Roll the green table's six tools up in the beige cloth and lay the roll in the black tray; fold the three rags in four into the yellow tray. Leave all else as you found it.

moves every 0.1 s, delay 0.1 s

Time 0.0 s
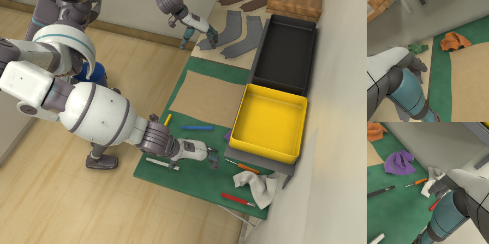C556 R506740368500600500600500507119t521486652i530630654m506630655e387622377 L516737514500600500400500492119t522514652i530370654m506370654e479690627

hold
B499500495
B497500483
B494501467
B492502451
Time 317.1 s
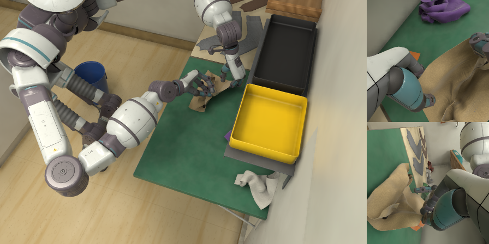C556 R525753461577564496524478595000t520547654i531562655m505560654e405727352 L549768488475594522429467563007t521458654i530431655m506429655e499694598

L501500500499500499500t500494500i500507500m500505500
L501499499499500499500t500494500i500506499m500505500
Lt500494500m500505500
Lt500492499m500506500
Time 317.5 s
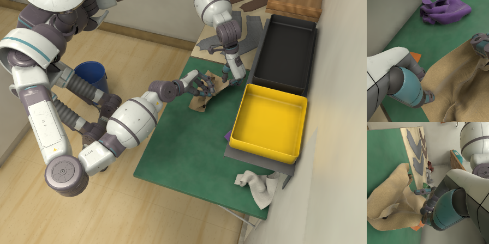C556 R525753461577564496524478595000t520547654i531562655m505560654e405727352 L549768488477595520429469563000t521453654i530436655m506435655e499694599

Lt501487496i499508497m500503498
Lt502478492i499514495m500505497
Lt503471488i498519492m501507495
hold
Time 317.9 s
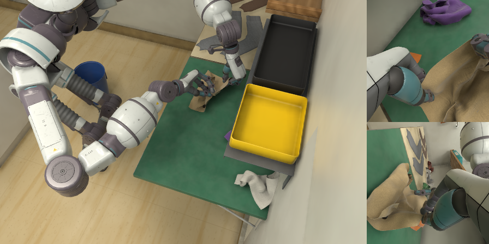C556 R525753461577564495524478595000t520547654i531562655m505560654e405727352 L549768487477595520429469563000t520451654i530438655m506438654e499694599

hold
hold
Li496516493
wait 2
Lm500506497
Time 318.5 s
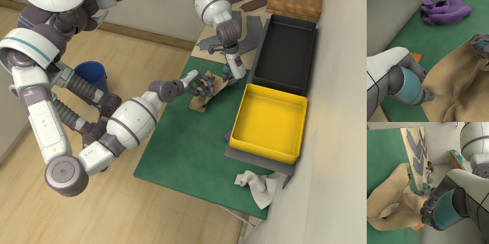C556 R525753461577564495524478595000t520547654i531562655m505560654e405727352 L549768487477595520429469563000t521450654i536439654m506438653e499694599

hold
L500499501499500499500
L499497502498500498500
R499500500 L498494505497500497500
L497490508496500495500
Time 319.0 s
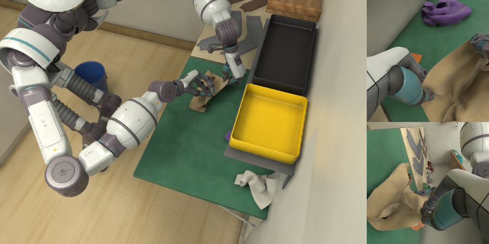C556 R525753461577564496524478595000t520547654i531562655m505560654e405727352 L549766488479596518428473564000t521450654i536439654m506439653e498694601

R498499500 L496488510494500493500
R498499500 L494487510493500492500
R498499499 L493488511493500493500
R498500499 L493489511493500493500
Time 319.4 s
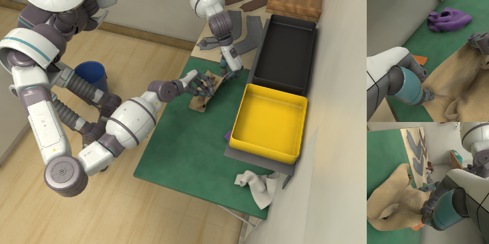C556 R524753461577564496523478595000t520547654i531562655m505560654e404727352 L547761492490599509426486566000t521450654i536439654m506439653e493694612

R498500499500501500500 L494490511493500493500
R497500499 L493492510493500493500e486501524
R496500499501501501500t503514496i498490496m501496498 L491493511494499493500
R495500498t503516494i498488495m501495497 L490494511494499493500
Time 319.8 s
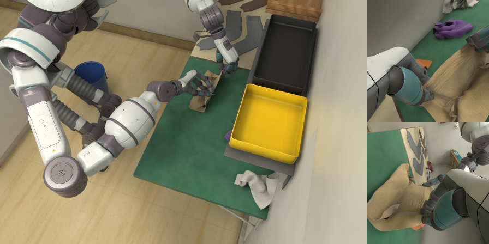C556 R523753461577564495524478594000t520547654i531563655m505561655e404728352 L545758495500600500425500566000t521450654i536439655m506439653e487695622

R495500498502502501500t503519494i498486495m501494497 L489493512494499493500
R494500498t503520492i498483493m501493496 L489494513493499493500i493515493
R493500498502502501500t504522492i498482493m501491496 L489496512493499493500
R492500498502502501500t504524490i499479491m501491495 L489498511494500493500i493516493
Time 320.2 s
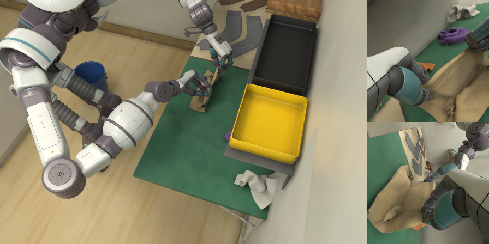C556 R521753461576565496526475593000t520549653i528566656m506562655e402729351 L540755499511599490425515564000t521449653i534438655m506438653e480698632

R492502498502502501500t504523491 L489500511494500493500t503475490
R492502498 L489501511493499492500i496518492
R491502498501502500500 L489503511493499492500
R490503498501502500500 L489504510493499492500
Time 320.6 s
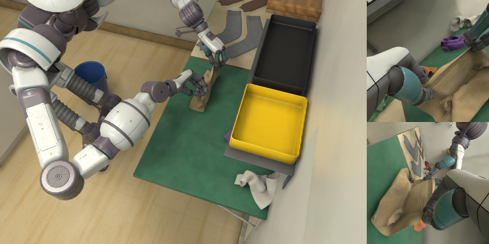C556 R517753462575566497527473592000t521550653i525568656m506562655e400731350 L535755502522596481427529562000t524447653i538436655m506439653e474703640

R489505499502502501500 L488506510494499492500i491518492e482509519
R489505499502502501500 L488506510494499492500i489518493
R489506499502502500500e491506499 L489506509493500492500
R489506499501502500500 L490507510493500493500i495523491
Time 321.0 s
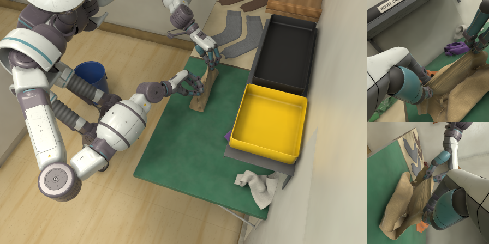C556 R513755463575566498529470591000t521550653i525568656m506562655e397734350 L530756504533590472431543558000t522444652i533431657m506440652e467707647

R489507499501502500500 L491508510494499493500
R491508498501502501500 L492508509494499493500
R493508497502502501500 L493508507494500492500i489520492
R493509498502502501500 L494509508494500493500i488519492
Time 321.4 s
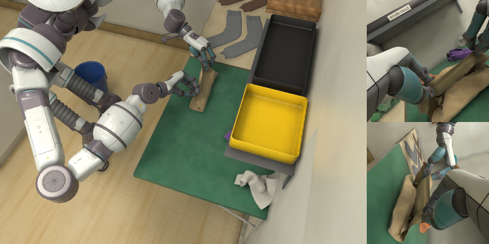C556 R509758464575567499530468590000t521551653i525569656m506562655e394738350 L526759505542584465436555553000t524444652i538434656m506441652e462712651

R493510498501503500500 L494510508494500493500
R493512498501503500500 L495511508494499493500i497525490
R493512498502502500500 L495513507494499492500
R494513497 L496514507494500493500
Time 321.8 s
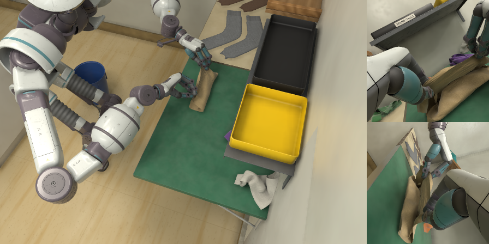C556 R506762465574567499532466588000t522551652i525569656m506562655e391743350 L523763507550576458442566548000t523445652i525430657m506441652e458718654

R494513497501502501500 L496513507495500493500
R495512498501502501500 L497511506495499494500
R495510500 L497509504496500496500
R497506501501500500500 L497507501497500497500
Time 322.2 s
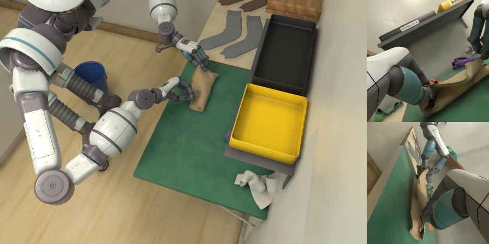C556 R504767465574567499534465587000t522553652i525566655m506557653e388747351 L521767508556568453447573543000t523445653i525430657m506442652e455721655

R499504501 L499504501
Rt501509497i504487496m500502500
R500500500i504489496
Rm500502500 L500500500
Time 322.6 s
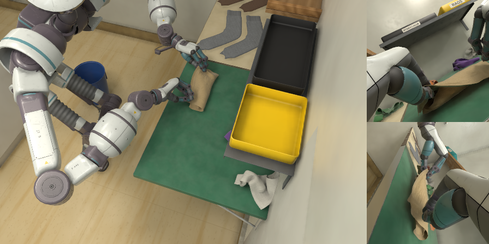C556 R504768465574568499534464587000t523552652i529566656m506559653e387747351 L521768509557567452449575542000t523445653i525430657m506442652e454722656

Rt500509497i501490496m500501500
Rt499506497i500495497m500502500
Rt499502499i500498499m500503501
Rt498499499i500501499m500503501
Rt498501499i501503501
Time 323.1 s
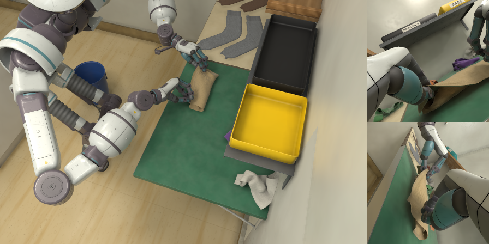C556 R503768465574568499534464587000t523549653i530563655m506562653e387747351 L521768509557567452448575542000t523445653i525430657m506442652e454722655

R500499500t499501499i501505501m500502501 Lt501482492i504524491m501501499
R500497499500501501500t499501500i501503500m500502501 L501501499501500501500t500491497i504516495m500499501
R500493499501501501500t499496501i500506500m500506501 L502502499t498502500i502506497m500493502
R500490499501501502500t499495500i500505499m500506500 L503502499502500502500t496506500i498501498m499491502
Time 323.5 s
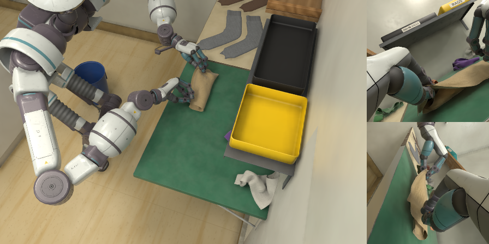C556 R503767465573568499535464587000t521548653i530563655m506564654e388747351 L521768508557567453448574543000t525446653i532431657m506442652e455722655

R500489498501501503500t500497500i500508500m500505500 L502502499503500503500i499503497m500490502
R499488498501502503500i500506500 L502501498503500503500t497506501i500502498m500493502
R500489498502502503500t500498500i500505500m500503500 L502502498502500503500t498505501i500500499m500496501
R500491499502502503500 L502501499502500503500t500503500i500498499m500499500
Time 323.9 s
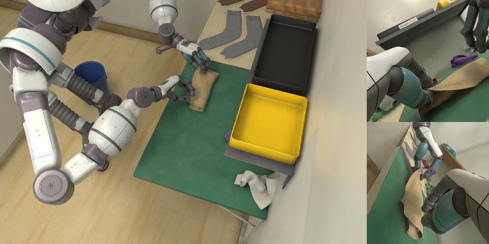C556 R503762464571571499538464585006t521544653i530572655m506570654e389743350 L522769508554571455445570545000t521453653i530433654m506431655e456722654

R501493499502502503500t500496500i500504500m500505500 L502500499502500503500t501503500i500495501m500497500
R500495500502502503500t501498500i500503500e504493499 L501500499502500502500i500495501
R501496500501502503500t501497500i500503500m500505500e505494500 L501500499502500502500m500497500
R501497500502503504500m500503500e505498501 L501500499t500502500i500498500
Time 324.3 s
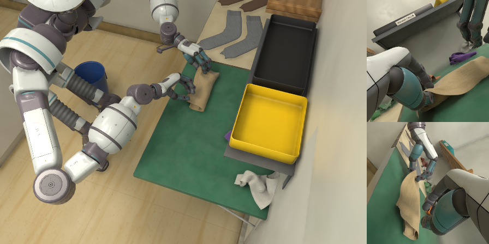C556 R503760464568574499542463583014t521541653i530575655m506575654e391741350 L523769508552574457443567547008t521456654i530428655m506428655e457721654

R502496500502504504500t500496501i500503500m500504500 L502500499501500502500t500503500i500498500m500497500
R502497500502505504500 L502501499502500502500i500497500m500498500
R503496501503505504500t500496500i499504500m500504500 L501499499502500502500m500497500
R503497500503505505500t500498500m500502500 L501499499502500502500t500501500i500498500m500499500
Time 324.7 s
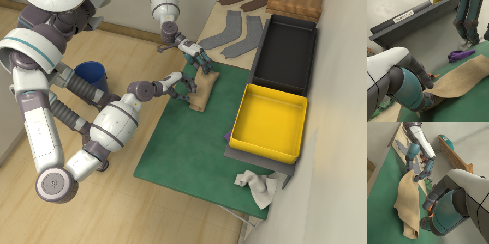C556 R504759464562578497550463579022t521537653i530579655m506579654e394742351 L523770507549577459441564549013t521459654i530425655m506425655e458720653

R503497500503506505500t500498500i500503500m500502500 L501499499502500503500t500502500i500498500m500497500
R503497500503506505500 L501500499502500503500i500498500m500498500
R504497501503507505500t500497500i500503500m500503500 L500500500502500502500t500503500i500498500m500497500
R504497500503507505500 L498500501502500502500i500498500m500499500
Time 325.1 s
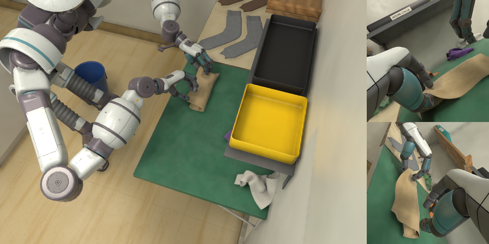C556 R505758464557582496558464573026t521535653i530581655m506581654e397742353 L523769507547579461439561551017t521461654i530423655m506423655e459719653

R504497501503507506500t500497500i500502500m500503500 L496499502502500503500t500503500i500498500m500498500
R504497500503507506500t500499500m500501500 L495499503502500503500i500498500
R504497500503508506500t500497500i500503500m500503500 L494499503502499503500t501503500i500498500m500497500e500492501
R504498500503508506500t501498500i500502500m500502500 L493500503502499503500t501501500i500498500m500498500
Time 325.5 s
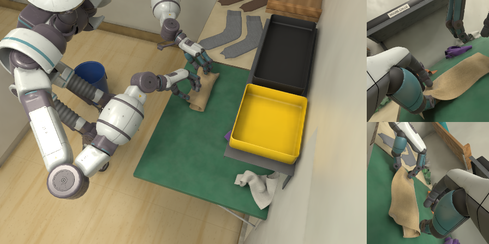C556 R506757464549587494568466565031t521532653i530584655m506584654e402743355 L522769508544582464436557552022t521463654i530421655m506421655e459717653

R505498500504508506500t501497500i500503500m500503500 L493498503503499503500t500502500i500498500m500497500
R505498500504508506500t500499500i500501500m500501500 L493499504503499503500t500501500i500498500m500499500
R505497501503508506500t500497500i500503500m500503500 L494498503503499503500t500503500i500497500m500498500
R505497501503508506500t500499500i500501500m500501500e514496506 L496499502503499504500t500502500i500498500
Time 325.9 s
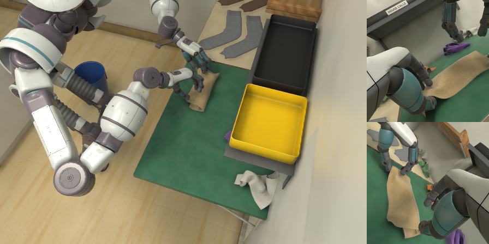C556 R508756464539592494579470553037t521530653i530587655m506587654e407743358 L518769510540586468433552553027t521466654i530418655m506418655e458715654

R505498500503508506500t500497500i500503500m500503500 L499497501503498504500t500503500i500498500m500497500
R505499500503508506500t500499500i500501500m500501500 L502496500503498504500t500501500m500499500
R505498500503508506500t500496500i500503500m500503500 L504495500503498505500t500503500i500498500m500497500
R505498500503508505500t500499500i500501500m500501500 L505494500504497505500t500501500m500499500
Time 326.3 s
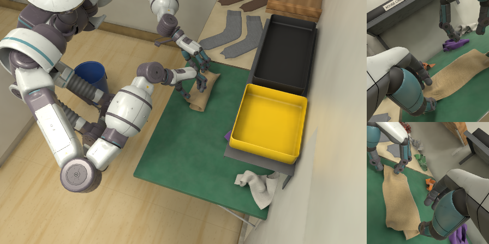C556 R509755464532595494586474544041t521528653i530589655m506589654e413742361 L518768510537589472429546553031t521468654i530416655m506416655e460713652

R505498500503508505500t500496500i500503500m500503500 L506493500504497506500t500503500i500497500m500497500
R505499499503508505500t500499500i500501500m500501500 L507491499504497506500t500501500i500499500m500499500
R505498500503507506500t500496500i500503500m500503500 L508491499504496506500t500503500i500498500m500497500
R504499500503507505500t500499500i500501500m500501500 L508491499504496506500t500501500m500499500
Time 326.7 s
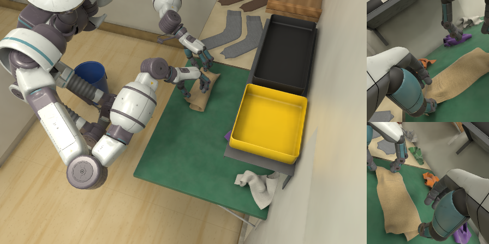C556 R511755464524597495592479532046t521525653i530591655m506592655e417742363 L521765510530593478423537552036t521470653i530414655m506414655e464711649

R504499500503507505500t500497500i500503500m500503500 L509491499504496506500t500503500i500497500m500498500
R504499500502507505500t501500500i500501500m500501500 L509492499505496506500t500501500i500499500
R504499500502506504500t500497500i500503500m500503500 L509494499504497506500t500503500i500497500m500498500
R504499500502505504500t500499500i500501500m500501500 L509496499504497506500t501501500i500499500
